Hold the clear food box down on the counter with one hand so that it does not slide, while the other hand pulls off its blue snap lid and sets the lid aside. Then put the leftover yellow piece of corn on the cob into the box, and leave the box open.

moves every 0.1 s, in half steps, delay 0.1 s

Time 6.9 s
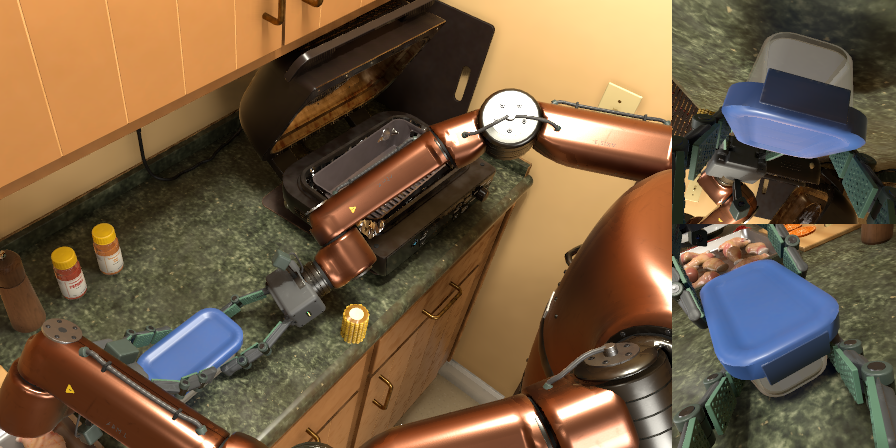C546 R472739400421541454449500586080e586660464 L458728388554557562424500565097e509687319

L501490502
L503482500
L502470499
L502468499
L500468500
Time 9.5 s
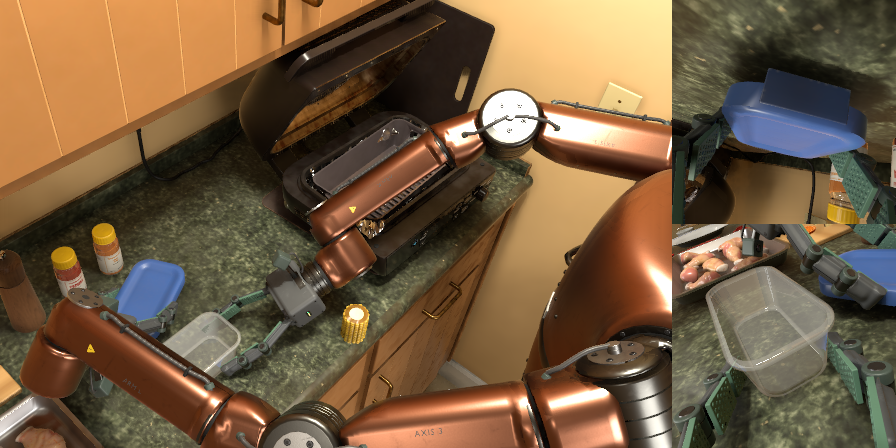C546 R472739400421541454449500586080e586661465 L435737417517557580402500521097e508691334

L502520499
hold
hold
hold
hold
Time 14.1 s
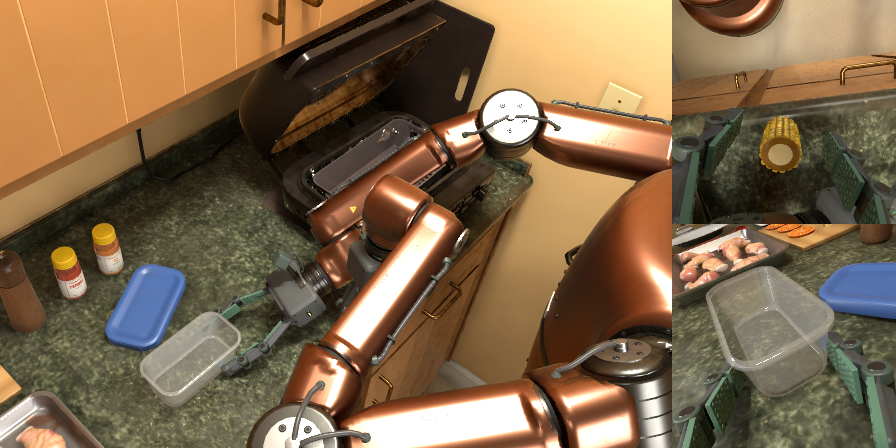C546 R472739401421541454450500586080e586661465 L533724408499600502411500454076e505675323

L481546525
L484538523
L488530518
L495524513
L496514508
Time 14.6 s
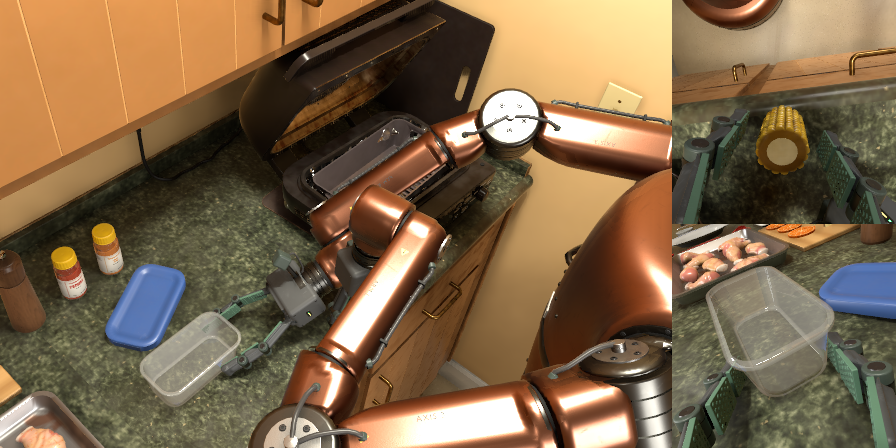C546 R472739400421541454449500586080e586661465 L529733413499600503411501454072e506680326

hold
hold
L500500500501500502460
L500500500501500502460
L502500499500500500460
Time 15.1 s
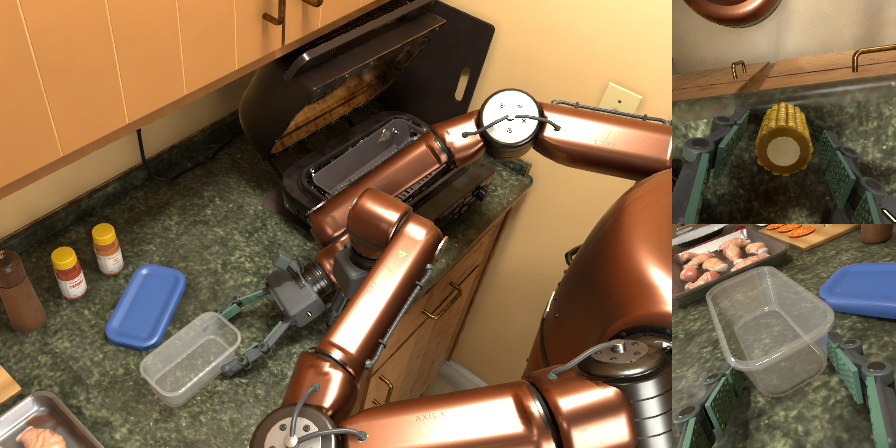C546 R472739400421541454449500586080e586661465 L529734414499600503411501454072e506681326

L503498500500500500460
L503498500500500500460
L501498502500500500460
L500500500500500500490
L500500500500500500490
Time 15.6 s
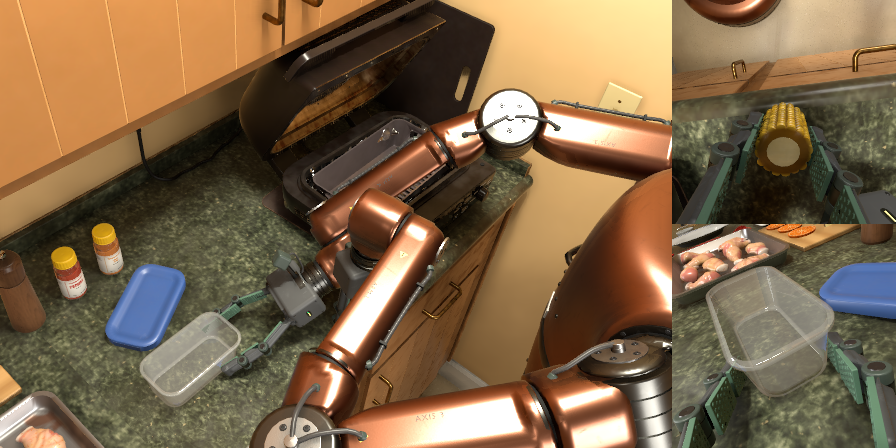C546 R472739400421541454449500586080e586661465 L529734414499600504411501454044e506681326

L500500500500500500490
hold
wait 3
L496488483497500500500
L486474463495500496500
L470454440494492495500
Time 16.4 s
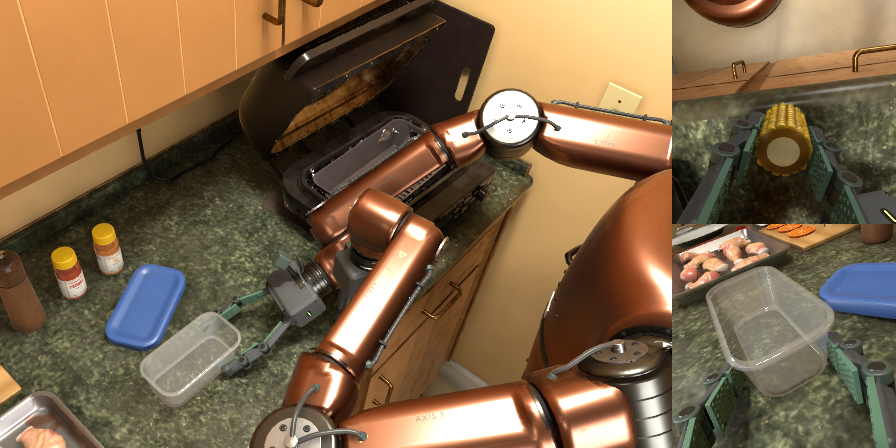C546 R472739400421541454449500586080e586661465 L529734413499600503411501454044e506681326

L455440422493484493500
L440430410491478494500
L430426407491474494500
L422432420491474494500
L415442438492476496500
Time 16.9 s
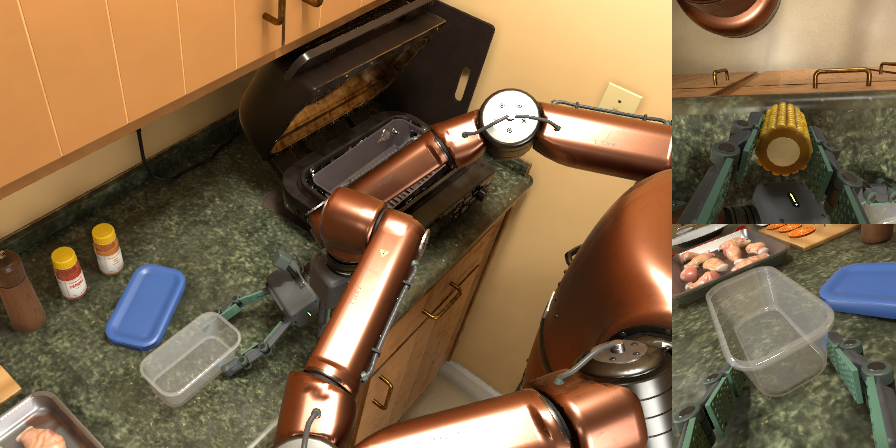C546 R472739400421541454449500586080e586661465 L517721395503600498418502443044e508665307

L404456465495480496500
L390466487496482498500
L374478508497484500500
L362486523500484503500e483500546
L361494529501486504500e483490549
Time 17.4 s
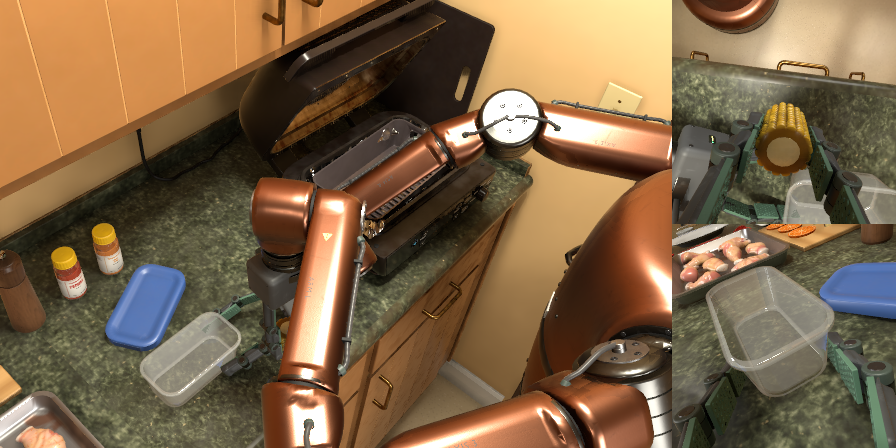C546 R472739400421541454449500586080e586661465 L497713390507600496426503433044e508661305

L368496524503488508500e485486545
L381506508505488511500e493496522
L394514491509490516500
L415530484509492516500
L437542483508494514500
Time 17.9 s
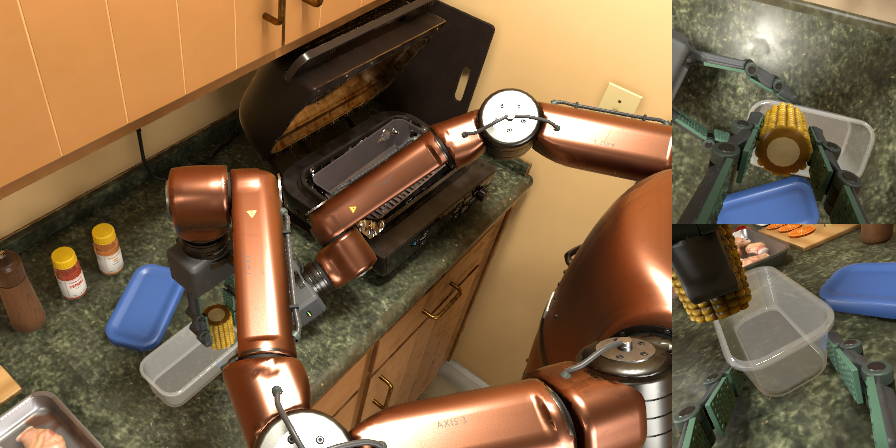C546 R472739400421541454449500586080e586661465 L468714392503600499433502425044e506660313

L463560489
L482576495502498506500
L494576499
L500568500
L500550500
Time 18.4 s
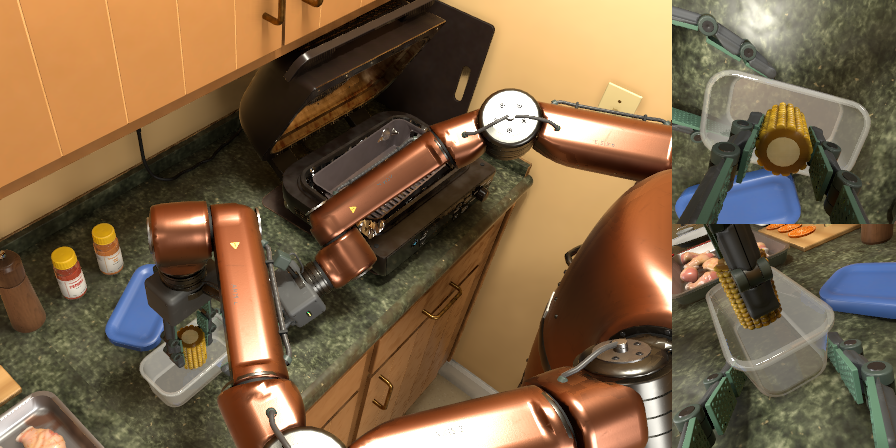C546 R472739400421541454449500586080e586661465 L461726391498600502435500424044e506665311

L500538500501500502500
L500522500
hold
hold
hold
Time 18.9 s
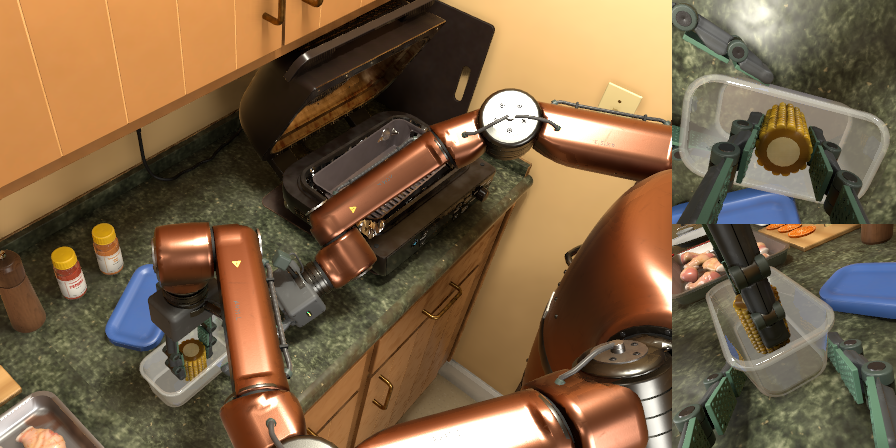C546 R472739400421541454449500586080e586661465 L461733390497600502435500424044e507669311

R501500502500500500525 L503500500500500500518
hold
hold
R500498500
hold
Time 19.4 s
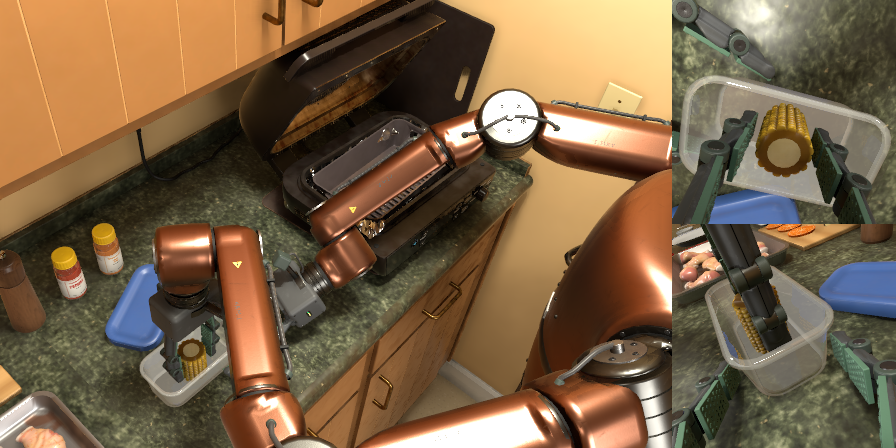C546 R472739401421541454449500586096e586661465 L461734391497600502435500424060e507669311

hold
hold
hold
R508490504 L500490500
R519476509 L500474500
R534454520 L501448502
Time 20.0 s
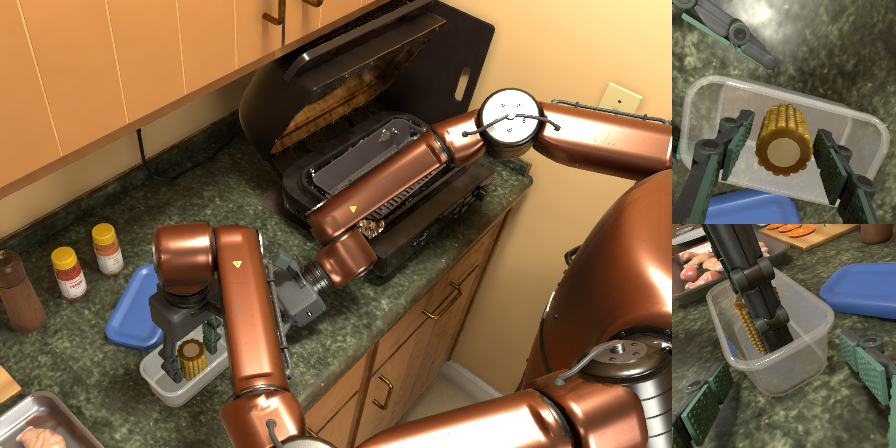C546 R472738401421541454449500586105e586661465 L461733390497600502435500424062e507669311

R553432526 L501420502
R570422527 L503402500500500500538
R583426525 L503398500
R579436522 L503410500
R565452516 L500432500
